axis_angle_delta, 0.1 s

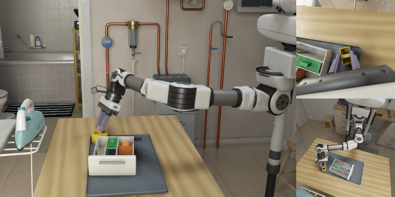R 869 -204 70, 42 16 -89, 37 -93 0, 27. Camera 850 1208 604, -12 -95 -28, -99 12 1

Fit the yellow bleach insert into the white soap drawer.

position: 0.0 0.1 2.0; rotation: -0.10 -0.05 0.99 3.4; gripper: 2.2
